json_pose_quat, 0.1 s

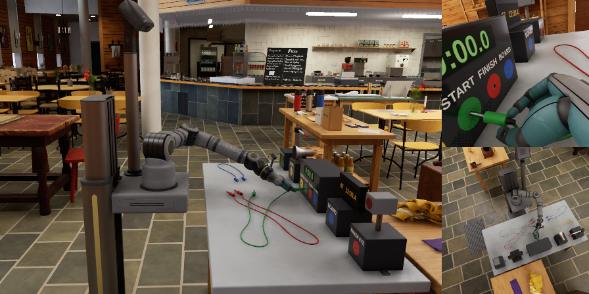R 618 67 42, 83 0 -56, 1 -100 0, 7, tips 13 25 104, 13 53 105, 6 37 55. Base. Camera 207 -1450 588, 6 97 -23, 100 -6 2
{"arm": {"position": [0.618, 0.067, 0.042], "rotation": [0.000, -0.883, -0.004, -0.469], "gripper": 0.007, "thumb": [0.013, 0.025, 0.104], "index": [0.013, 0.053, 0.105], "middle": [0.006, 0.037, 0.055]}, "base": [0.000, 0.000, 0.000]}

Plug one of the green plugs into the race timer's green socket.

{"arm": {"position": [0.616, 0.068, 0.043], "rotation": [0.001, -0.867, -0.001, -0.499], "gripper": 0.009, "thumb": [0.013, 0.024, 0.104], "index": [0.013, 0.054, 0.105], "middle": [0.006, 0.037, 0.059]}}
